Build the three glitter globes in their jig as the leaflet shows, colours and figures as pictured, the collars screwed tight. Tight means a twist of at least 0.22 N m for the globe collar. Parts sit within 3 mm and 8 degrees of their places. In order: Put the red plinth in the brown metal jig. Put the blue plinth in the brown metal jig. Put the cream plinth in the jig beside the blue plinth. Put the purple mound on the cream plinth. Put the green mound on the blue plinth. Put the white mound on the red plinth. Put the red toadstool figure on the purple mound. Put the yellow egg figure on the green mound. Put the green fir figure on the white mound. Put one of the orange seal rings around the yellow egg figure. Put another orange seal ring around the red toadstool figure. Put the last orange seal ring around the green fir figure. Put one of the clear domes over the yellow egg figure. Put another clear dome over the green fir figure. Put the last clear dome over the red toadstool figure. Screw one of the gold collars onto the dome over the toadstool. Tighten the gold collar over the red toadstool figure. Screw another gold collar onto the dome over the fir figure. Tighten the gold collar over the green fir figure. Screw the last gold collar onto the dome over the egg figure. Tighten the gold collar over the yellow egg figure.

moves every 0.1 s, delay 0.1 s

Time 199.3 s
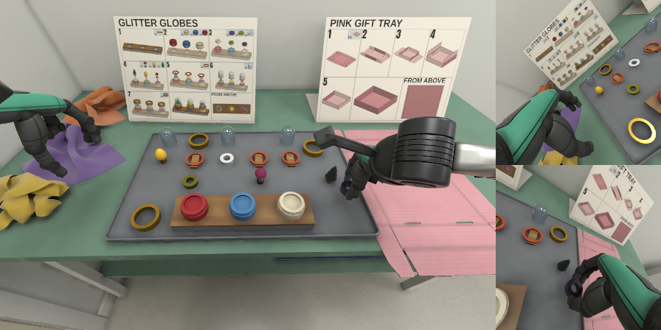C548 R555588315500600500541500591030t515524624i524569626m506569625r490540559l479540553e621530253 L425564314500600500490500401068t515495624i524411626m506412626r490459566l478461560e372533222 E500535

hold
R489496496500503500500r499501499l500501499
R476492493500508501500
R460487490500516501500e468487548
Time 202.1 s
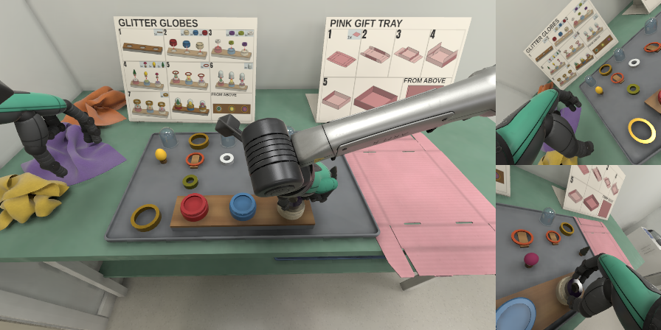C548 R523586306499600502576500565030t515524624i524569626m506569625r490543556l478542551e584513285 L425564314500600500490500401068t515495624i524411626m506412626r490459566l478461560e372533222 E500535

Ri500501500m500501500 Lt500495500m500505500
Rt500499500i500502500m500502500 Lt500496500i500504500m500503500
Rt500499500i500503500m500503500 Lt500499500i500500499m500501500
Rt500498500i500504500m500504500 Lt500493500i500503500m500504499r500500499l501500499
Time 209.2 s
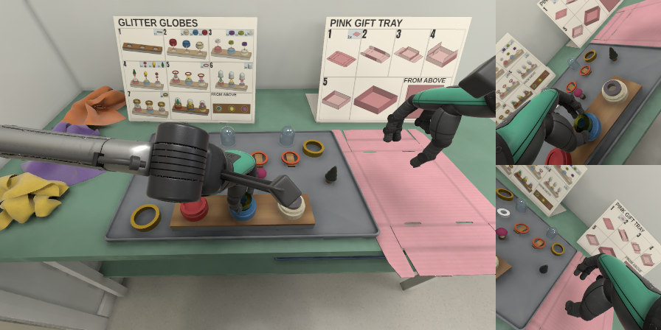C548 R570563317499600500487500599049t515515625i524579626m506579626r490541566l479539559e628532229 L497587305503600498467500405030t515476624i524431626m507432625r490457556l478459551e402528279 E500535

L500504500
hold
hold
Lt500494499i500503499m500502499
Lt500501500i500501500m500501500
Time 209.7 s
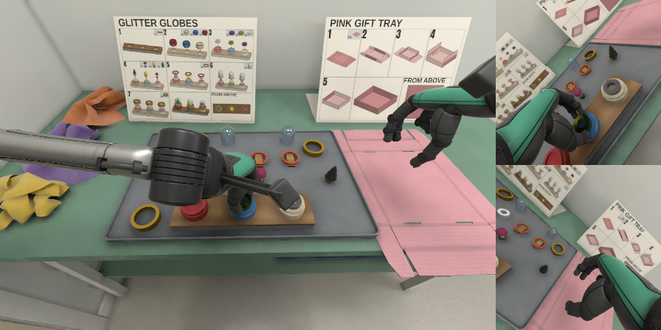C548 R570563317499600500487500599049t515515625i524579626m506579626r490541566l479539559e628532229 L497588305503600499467500405030t515476625i524431626m507432625r490457556l478459551e402529280 E500535

Li500499500m500499500
Lt500501500i500498500m500498500
Lt500501500i500497500m500497500
Lt500502500i500496500m500496500
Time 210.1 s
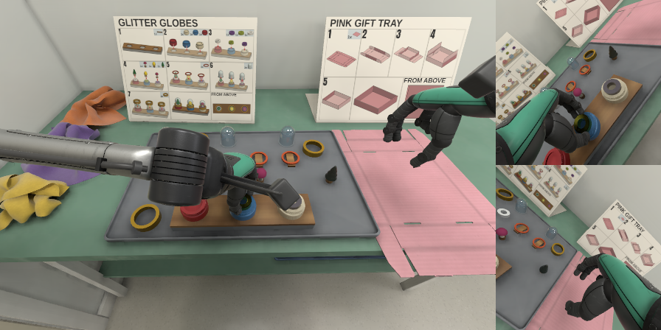C548 R570563317499600500487500599049t515515625i524579626m506579626r490541566l479539559e628532229 L497588305503600499467500405033t515478625i524431626m506431625r490457556l478459551e402529280 E500535

Lt500508499i500489500m500490500r500502504l500500502
Lt500510500i500488500m500486501l500501503
Lt500507500i500492500m500486501r500502507l501502506
Li500498500m500495500r500500504
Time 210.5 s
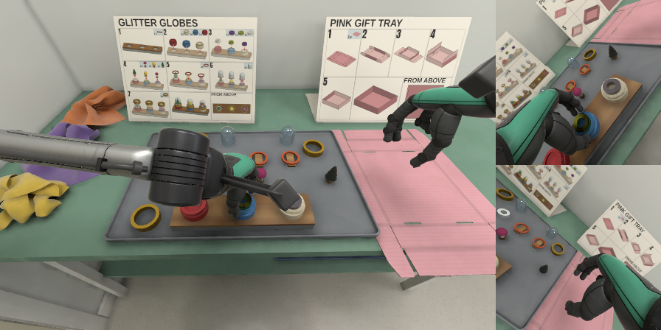C548 R570563317499600500487500599049t515515625i524579626m506579626r490541566l479539559e628531229 L497588305503600499467500405049t515485624i524421626m507421625r490458559l478459553e402529280 E500535

Lm500501500r500500504l500500503
Lm500504500r500500502l500500502
L500495500500498500500r500500502l500500502
L500486501500495500500r500500502
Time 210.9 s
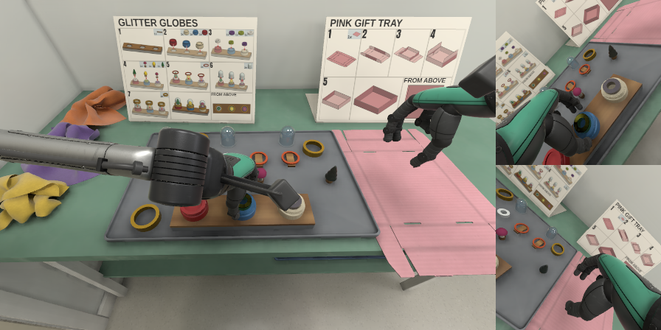C548 R570563317499600500487500599049t515515625i524579626m506579626r490541566l479539559e628532229 L497588305503600499467500405055t515488625i524419626m507417625r490459564l478460557e402529280 E500535

L497481510500488500500
L493484526500477501500r500501501l501500501e513489508
L489493541500468502500e522492513
L488502550500462502500e527498516
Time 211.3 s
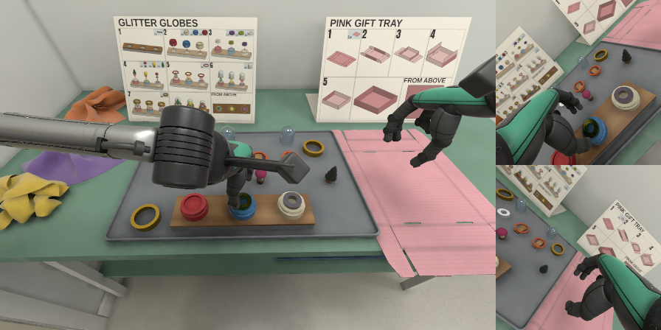C548 R570562317499600500487500599049t515515625i524579626m506579626r490541566l479539559e628532229 L496582310503600499484500401054t515488625i524419626m507419625r490459566l479460559e404526281 E500535

L486508553500459502500e531504517
L485512554500458502500e533506516
L486516550500462502500e534511515
L488518546500469501500e528511511
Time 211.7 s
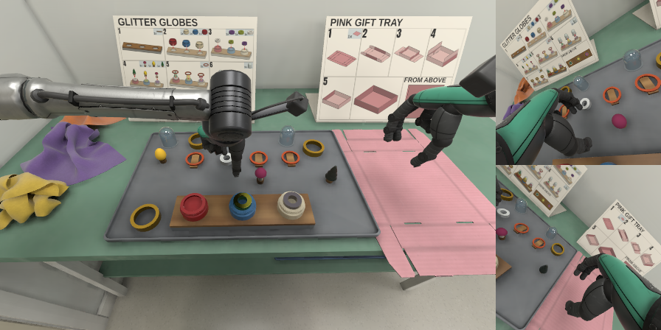C548 R570562316499600500487500599049t515515625i524579626m506579626r490541566l479539559e628531229 L490585330501600499538499408054t515488625i524419626m507419625r490460566l479461560e416527287 E500535

L490520535500480501500
L493519523501490501500
L497515511501496500500
hold
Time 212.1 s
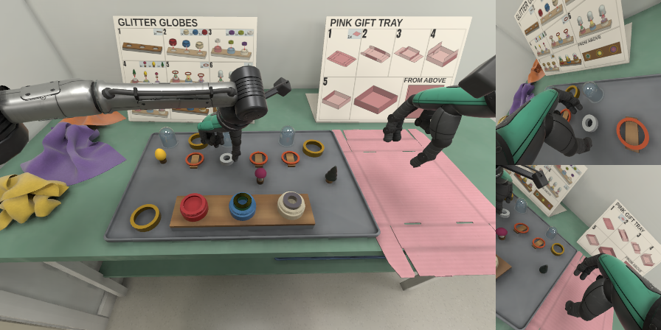C548 R570563316499600500487500599049t515515625i524579626m506579626r490541566l479539559e628531229 L486592345500600499565499424054t515488625i524419626m507419625r490460566l479461560e425531291 E500535

L499502500
hold
L500500500
L500500500
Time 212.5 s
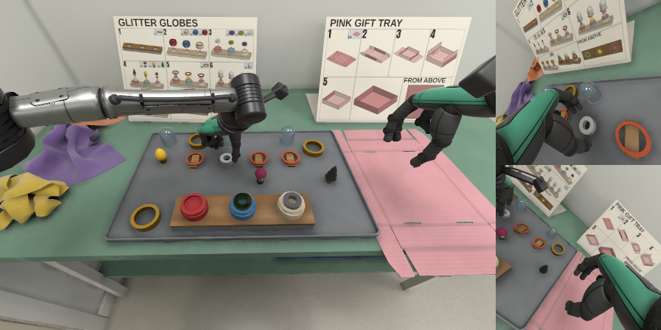C548 R570563317499600500487500599049t515515625i524579626m506579626r490541566l479539559e628531229 L486594346500600499566499425054t515488625i524419626m507419625r490460566l479461560e426532291 E500535

L500505500
L500511499
L500513499
L500511500
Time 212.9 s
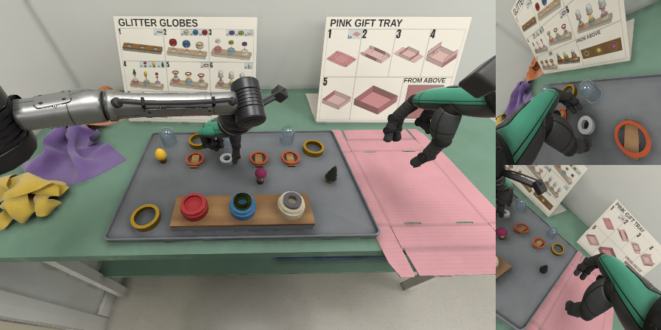C548 R570563317499600500487500599049t515515625i524579626m506579626r490541566l479539559e628532229 L486597346500600499566499425054t515488625i524419626m507419625r490460566l479461560e426533291 E500535

L500507500
hold
hold
hold
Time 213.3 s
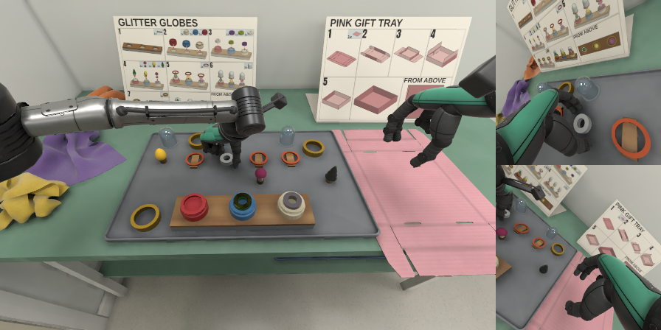C548 R570563316499600500487500599049t515515625i524579626m506579626r490541566l479539559e628532229 L486600346500600499566499425054t515488625i524419626m507419625r490460566l479461560e426535291 E500535

Lt500495500i500506500m500506500
Lt500489500i500511500m500511500
Lt500488500i500512500m500512500
Lt500489500i500513500m500512500
Lt500489500i500506500
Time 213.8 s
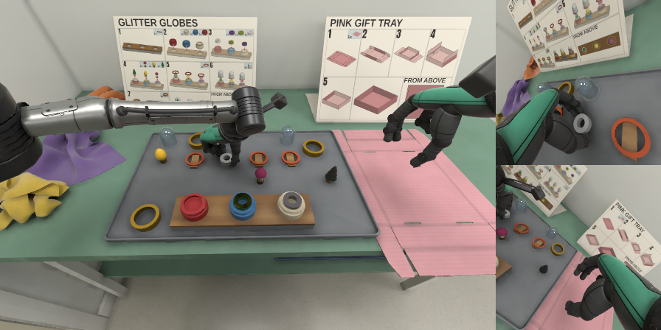C548 R570563316499600500487500599049t515515625i524579626m506579626r490541566l479539559e628532229 L486600346500600499566499425036t515479625i524429626m507428625r490460566l479461560e426535291 E500535

Lt500500499i499501499m500501499
Lt501494498i499502499m500502498l500500499
Lt501490497i499505499m499504498r500500497l500500497
Lt501487497i499506499m499506498
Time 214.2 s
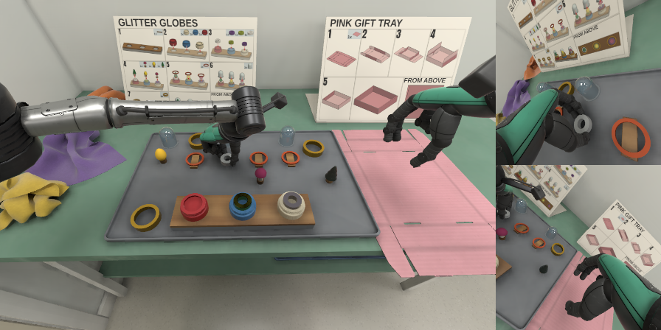C548 R570563317499600500487500599049t515515625i524579626m506579626r490541566l479539559e628532229 L486600346500600499566499425032t515478625i524432625m507431625r490460566l479461559e426535291 E500535

Lr500500497
L500494500i499507498m500507498r500500497l501500498
L500484500l501499498
L500476500r500500497l501499498e500486500
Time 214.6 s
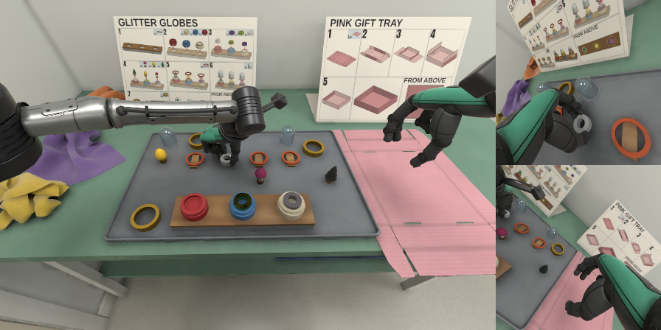C548 R570563316499600500487500599049t515515625i524579626m506579626r490541566l479539559e628531229 L486599346500600499566499425030t515477624i524433626m506431625r490460562l479460556e426535291 E500535

L500475499t500488498r500500497l500500498
L500481500
L500490500500500501500i499506499m500506499r500499497l500500498
hold
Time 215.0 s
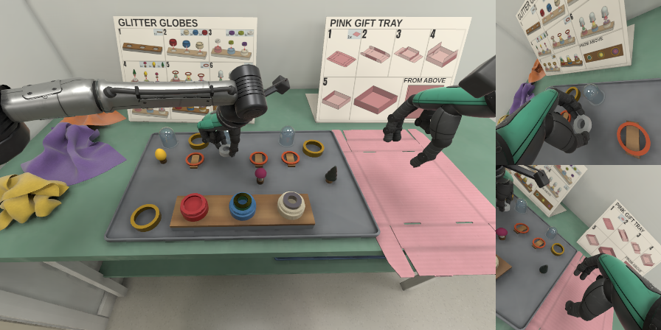C548 R570563317499600500487500599049t515515625i524579626m506579626r490541566l479539559e628532229 L486590346500600500566500425030t515477624i524433625m506432625r490460559l479460554e425530291 E500535

hold
Lr499499499l500499499
L499500498
L496498490
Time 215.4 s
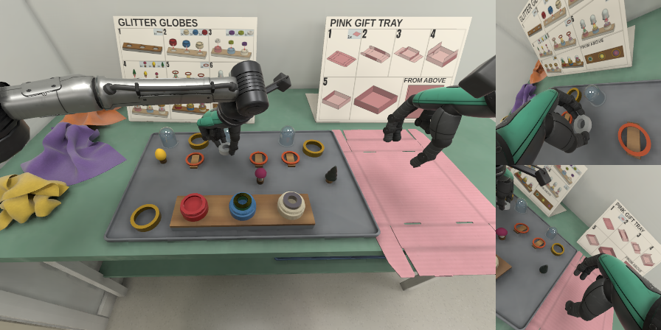C548 R570563316499600500487500599049t515515625i524579626m506579626r490541566l479539559e628532229 L486590346499600499566500425030t515477624i524433626m506432626r490459557l479459552e426530291 E500535

L493494479500498500500m500506497r500498499l500499499
L488490465500495500500
L485487453500493500500e480487492
L483485445500492500500e481469489
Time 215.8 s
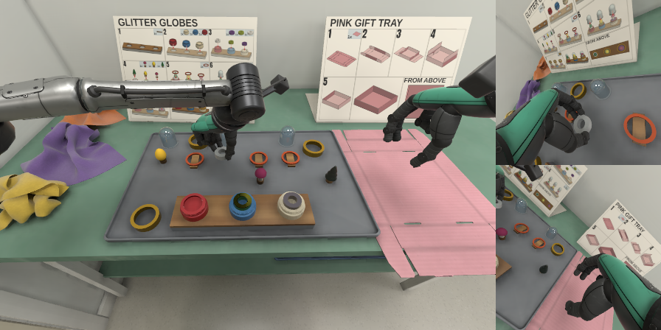C548 R570563316499600500487500599049t515515625i524579626m506579626r490541566l479539559e628531229 L483588338499600500568500427030t515477624i524433626m506432625r490457556l478458551e421529290 E500535

L481486442499492501500e486455486
L481490443499492501500e490455485
L483495448499493501500e492462485
L487504462e497480491
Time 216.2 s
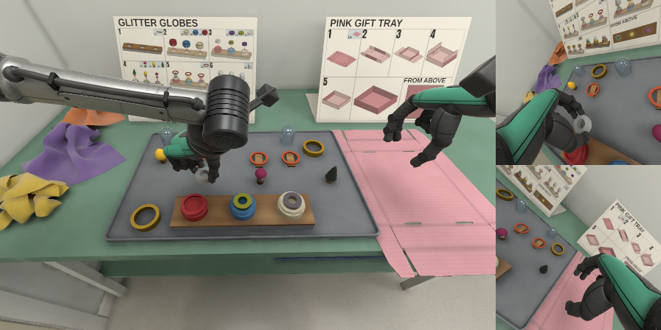C548 R570562317499600500487500599049t515515625i524579626m506579626r490541566l479539559e628531229 L476582316499600501575501434030t515477624i524433626m506432625r490457556l478458551e414514284 E500535

L492508478e499492496
L496510490498499500500
hold
hold
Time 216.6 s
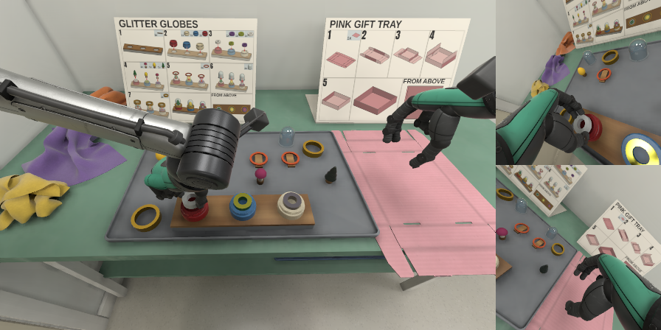C548 R570563317499600500487500599049t515515625i524579626m506579626r490541566l479539559e628532229 L472585305499600500578501437030t515477624i524433626m506432625r490457556l478458551e413510282 E500535

hold
hold
L500502499502500499500
L499505499503500497500
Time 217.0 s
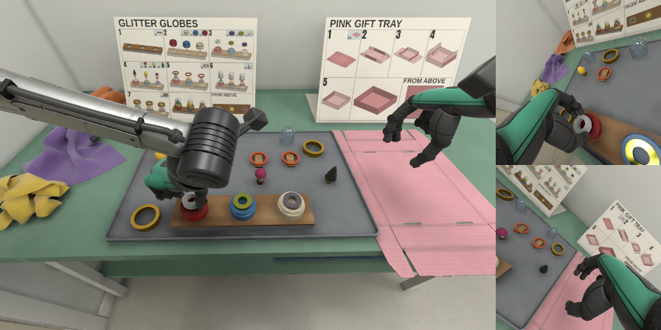C548 R570563317499600500487500599049t515515625i524579626m506579626r490541566l479539559e628532229 L472585305499600499578500438030t515477624i524433626m506432625r490457556l478458551e413510282 E500535

L499507499
L499506500501500499500
L500504500
hold
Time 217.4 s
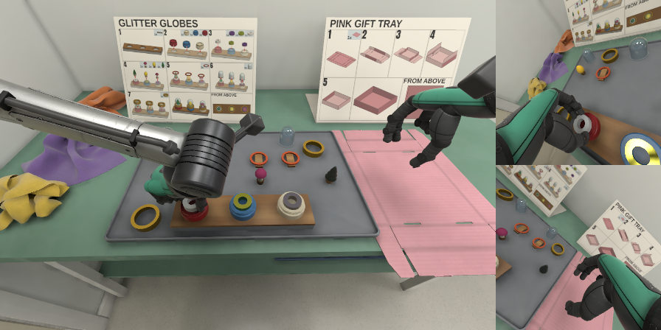C548 R570563317499600500487500599049t515515625i524579626m506579626r490541566l479539559e628532229 L472588305502600502578500438030t515477624i524433626m506432625r490457556l478458551e412511282 E500535

hold
Lt501491498i500504499m500504499
Lt500497500i500501500m500501500
Lt500501500i500499500m500499500
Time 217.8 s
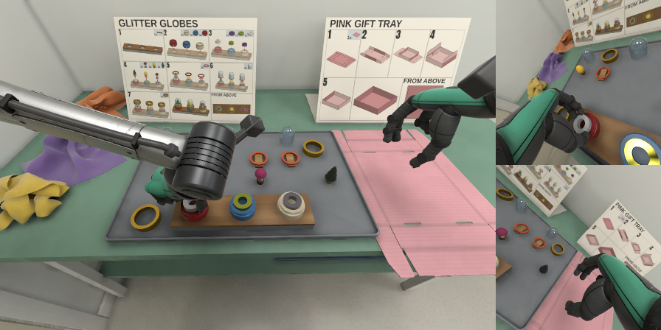C548 R570563317499600500487500599049t515515625i524579626m506579626r490541566l479539559e628532229 L472588305501600502578500438030t515477624i524433626m506432625r490457556l478458551e412511282 E500535

Lt500501500i500498500
Lt500501500i500498500m500498500
Lt500502500i500497500m500497500
Lt500505500i500492500m500494500r500501501l500501501
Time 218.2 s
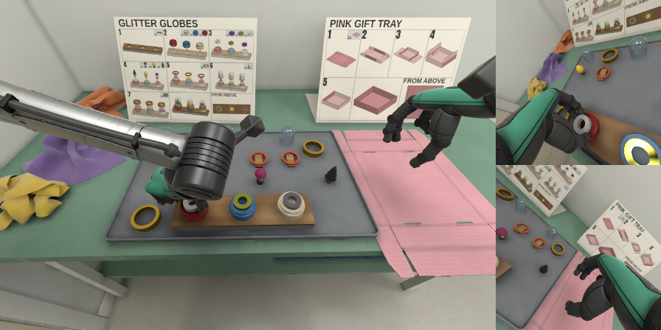C548 R570563317499600500487500599049t515515625i524579626m506579626r490541566l479539559e628532229 L472588305501600502578500438034t514479625i524432626m506430625r490457556l478458551e412511282 E500535

Lt500507500i500487500m500489500r500500503
Lt501505499i500490499r500502506l501502505
Li500496499m500495500r500501504l500501503
Lt501500500i500501500m500501500r500502506l501501506
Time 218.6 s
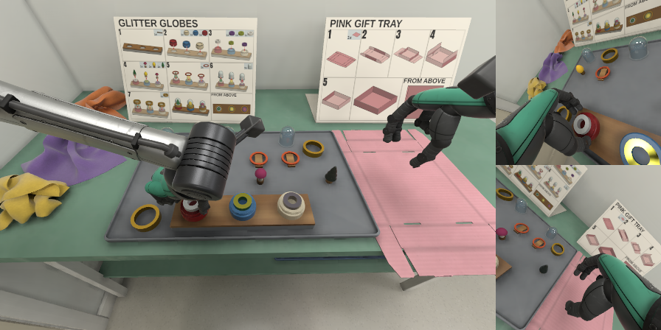C548 R570563317499600500487500599049t515515625i524579626m506579626r490541566l479539559e628532229 L472588305501600502578500438051t515486624i524420625m506420625r490458560l478460554e412512282 E500535

Lm500502500r500501505
R501499500 L501498500500501500500r500501503l501501504
R508496500500502500500 L504492503500503500500r500500502
R518492500500505500500 L509486506500508500500
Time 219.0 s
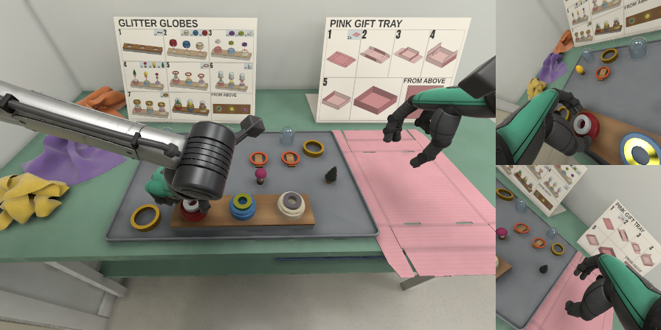C548 R570563317499600500487500599049t515515625i524579626m506579626r490541566l479539559e628532229 L473588305501600502578500437049t515485624i524421625m506421625r490460565l479461559e412511282 E500535

R531488500500510500500 L519484512500518500500
R540486500500514500500 L529486518500528501500e505492500
R544488500500516500500 L537490524499535501500e509494502
R542492501500515499500e500509490 L541494527499539501500e508497504
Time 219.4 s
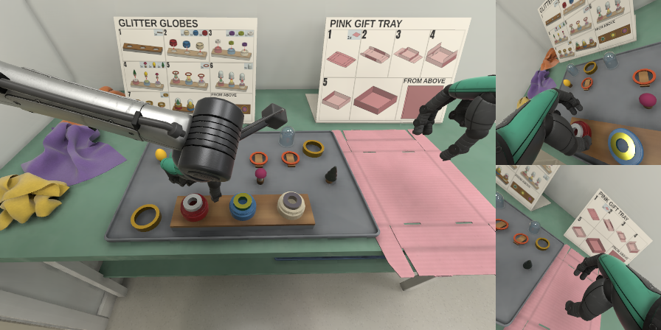C548 R583558317498600500502500600049t515515625i524579626m506579626r490541566l479539559e629534225 L481582311501600501557500418049t515485625i524421625m506421625r490460566l479461559e413509282 E500535

R532500501500510499500 L543497528500541500500e508502504
R519507500500505499500 L543500527500541500500e506505505
R508507500 L540503526501535500500e511506507
L536508523501526500500
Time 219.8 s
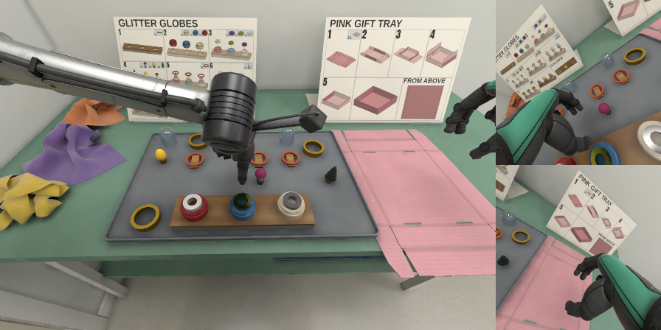C548 R595558317499600501515500599049t515515625i524579626m506579626r490541566l479539559e629537221 L498581322500600499505499400049t515485625i524421625m506421625r490460566l479461559e417509283 E500535

R500500500500500500500 L526512516501516500500
L515514509
L506510503500502499500
hold
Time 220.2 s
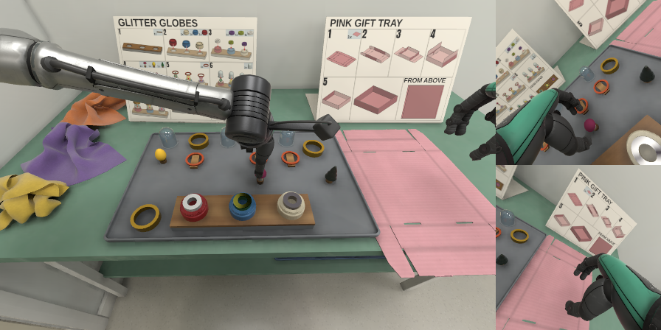C548 R595559317499600501515500599049t515515625i524579626m506579626r490541566l479539559e629537220 L507586328499600499485499401049t515485625i524421625m506421625r490460566l479461559e423512287 E500535

hold
hold
L500508500t500498500i500502500m500502500
L499516500500501499500t500496500r500500499
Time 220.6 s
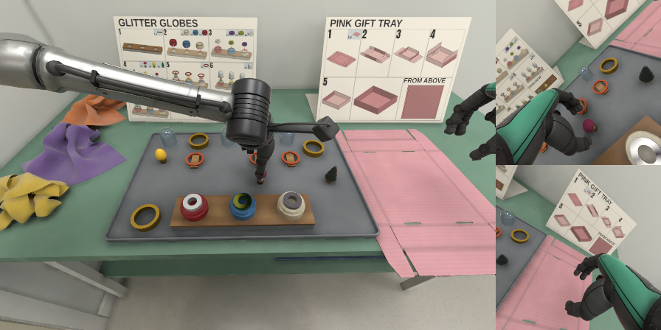C548 R595559317499600501515500599049t515515625i524579626m506579626r490541566l479539559e629537220 L508586328499600500485499401049t515485625i524421625m506421625r490460566l479461559e423513287 E500535

L499519500t500498500r500501500
L499515500t500496500i500502500m500502500r500500499
L500509500t499501500i500501500m500500501r500500501
hold
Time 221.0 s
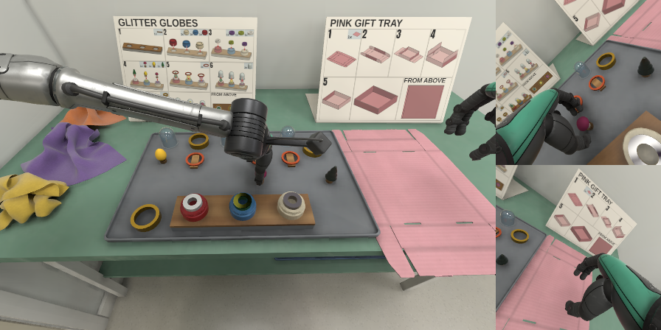C548 R595559317499600501515500599049t515515625i524579626m506579626r490541566l479539559e629537220 L507593328500600499484499401043t516482625i524424626m506424625r490460566l479461559e423517288 E500535

Li500499500m500499500
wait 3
Lt500497500i500503500m500503500
Lt500491500i500509500m500509500
Lt500487500i500512500m500512500
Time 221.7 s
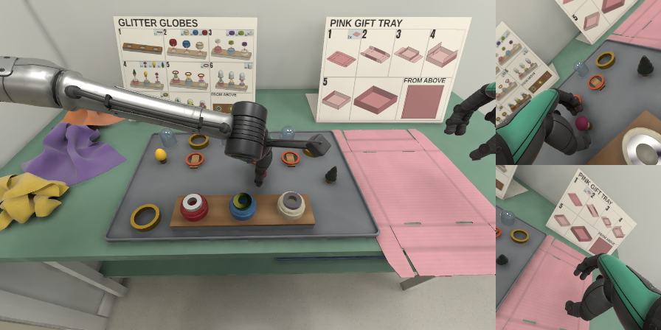C548 R595559317499600501515500599049t515515625i524579626m506579626r490541566l479539559e629537220 L507594328500600499484499401045t515483625i524424626m506423625r490460566l479461559e423517288 E500535

Lt500488500i500513500m500512500
Lt500489500i500512500m500512500
Lt500496500i500504500m500505500
Lt501496498i499501499m500501499r500500499
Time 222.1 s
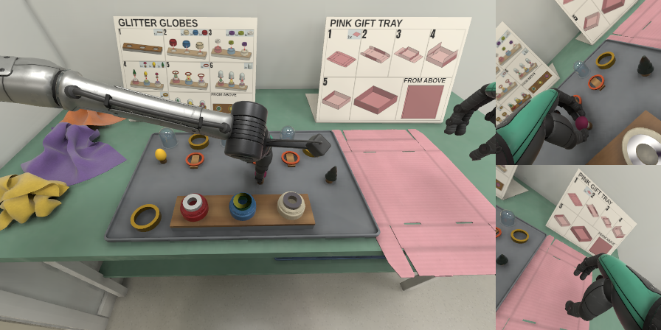C548 R595559317499600501515500599049t515515625i524579626m506579626r490541566l479539559e629537220 L507594328500600500484500401021t515472625i524437626m506436626r490460566l479461559e423517288 E500535

Lt501490496i499502498m500501497r500500497l500500498
L500499499t502487496i499505498m500504497
L500489499r500500497l501500497e501492498
L500479500i499507498m500506498r500500497
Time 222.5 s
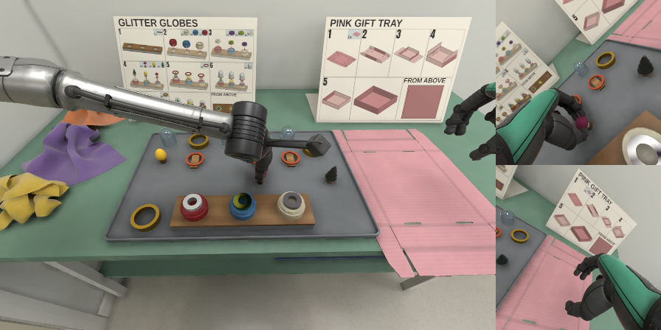C548 R595559317499600501515500599049t515515625i524579626m506579626r490541566l479539559e629537220 L507594328500600499484499401020t515471624i524436626m506436625r490460564l479461558e423517288 E500535

L500475500r500500497l501499497
L499478500r500500497
L500486500
L500494500t501489497r500500497l500500498
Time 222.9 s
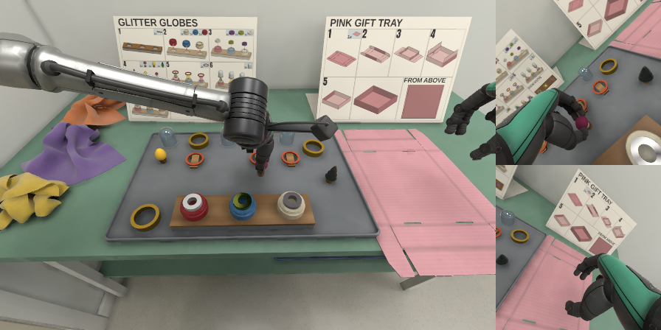C548 R595559317499600501515500599049t515515625i524579626m506579626r490541566l479539559e629537220 L507585328500600500484500401020t515471624i524436626m506436625r490460561l479460555e422513287 E500535

hold
hold
L503490496500498500500r500499498l500499498
L507481489500496500500
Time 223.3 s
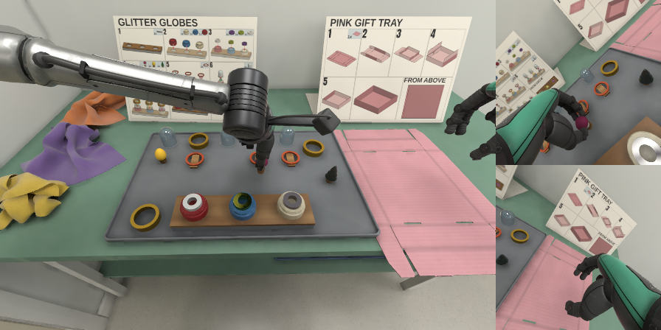C548 R595559317499600501515500599049t515515625i524579626m506579626r490541566l479539559e629537220 L507583328500600499484499401020t515471624i524436626m506436625r491460558l479460553e422512286 E500535

L516476476500494500500e515484499
L524478464500491499500r499499499l500499499e526481500
L529484456500490499500e533482501
L528492457499491500500
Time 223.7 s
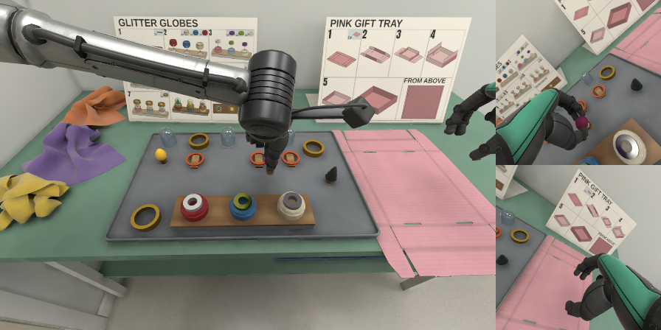C548 R595559317499600501515500599049t515515625i524579626m506579626r490541566l479539559e629537220 L513576319501600500493500400020t515471624i524436625m506436625r490459557l479459551e427507286 E500535

L520504468499494500500r500498500
L512511482
L505511493
hold
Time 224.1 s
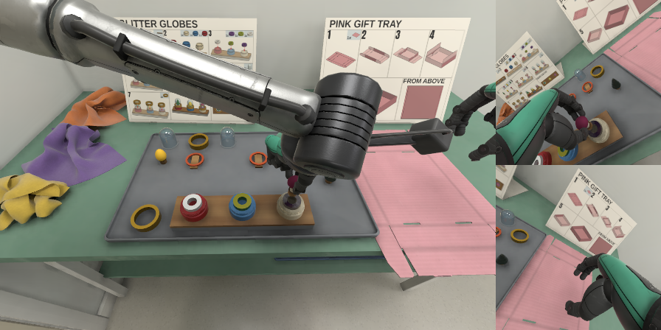C548 R595559317499600501515500599049t515515625i524579626m506579626r490541566l479539559e629537220 L522576306502600500502500400020t515471624i524436625m506436625r490457556l478458551e438505288 E500535

hold
hold
L499503500
L498506500
L498508500
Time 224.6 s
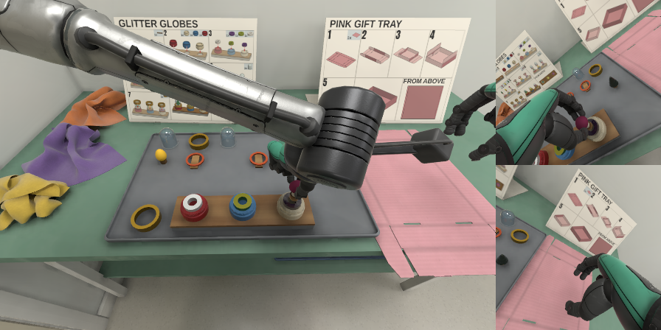C548 R595559317499600501515500599049t515515625i524579626m506579626r490541566l479539559e629537220 L522577306502600499502499400019t515471624i524436625m506436625r490457556l478458551e439506288 E500535

L499507500500499500500
L500509500
L500509500
L500507500
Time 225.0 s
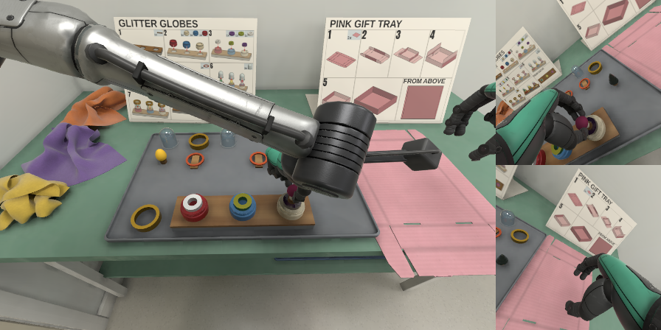C548 R595559317499600501515500599049t515515625i524579626m506579626r490541566l479539559e629537220 L522581306502600499503499400019t515471624i524436625m506436625r490457556l478458551e440507289 E500535

hold
hold
Lt500492498i499505499m500504499
Lt500497500i500502500m500501500
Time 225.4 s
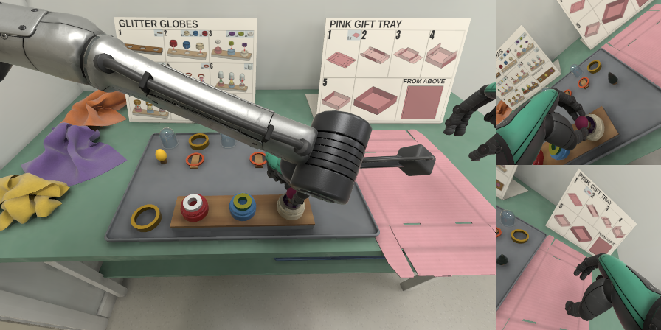C548 R595559317499600501515500599049t515515625i524579626m506579626r490541566l479539559e629537220 L522582306502600499503499400020t515471624i524437626m506436625r490457556l478458551e440508289 E500535

Lt500501500i500499500m500499500
Lt500501500i500498500m500499500
Lt500502500i500498500m500498500
Lt500502500i500497500m500497500
Lt500505500i500493500m500494500r500501501l500501501
Lt500510500i499489500m500490500r500500503
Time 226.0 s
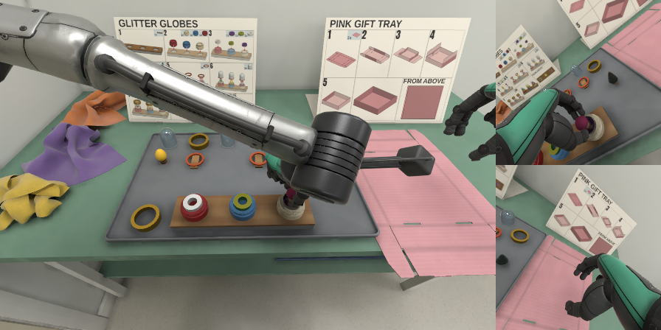C548 R595559317499600501515500599049t515515625i524579626m506579626r490541566l479539559e629537220 L522583306502600499503499400026t515474624i525433626m506433625r490457556l478458551e440508289 E500535

Lt500508500r500502506l500501504
Li499495500r500501503l500501504
Lr500503504l501501506
Lr500502503
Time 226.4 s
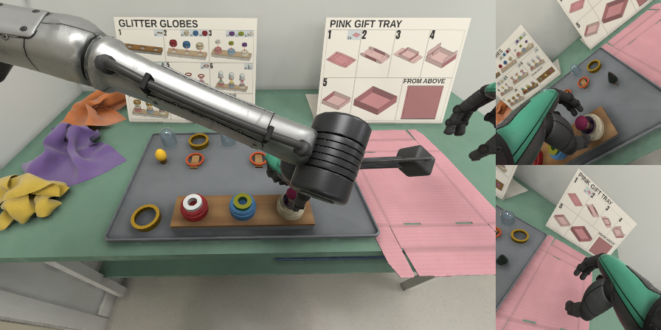C548 R595559317499600501515500599049t515515625i524579626m506579626r490541566l479539559e629537220 L522583306502600499503499400044t515482624i524423626m506424625r490459561l478460555e440508289 E500535

L500498500l500500503
L498489500500501500500r500500502l500500502
L494480503500502500500e488490495
L479479511500506500500r500499502e469491492
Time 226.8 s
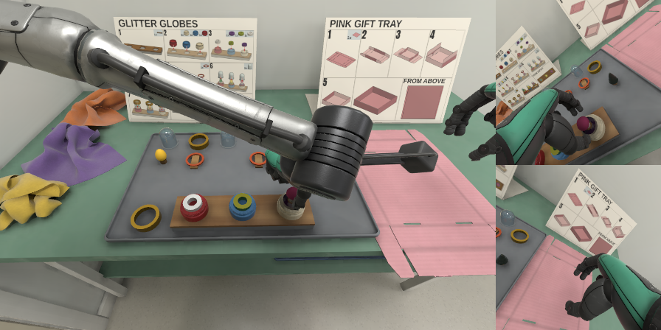C548 R595559317499600501515500599049t515515625i524579626m506579626r490541566l479539559e629537220 L522580306502600499502499400044t515483624i523423626m506424625r490461564l478461559e439508289 E500535

L462485519500510500500e449496488
L449493525500514500500e434504483
L444499527500516500500e434511478
L443503528500516501500e435514473
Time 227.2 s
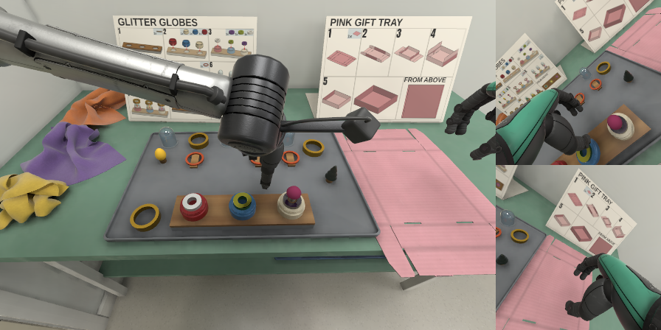C548 R595559317499600501515500599049t515515625i524579626m506579626r490541566l479539559e629537220 L506575314502600499486499401044t515483624i523423626m506424625r490460566l478461559e421505284 E500535

L444504528500516501500e442518470
L444505528501517501500e447521467
L444505528501517500500e455521466
L443505528501516500500e465518468
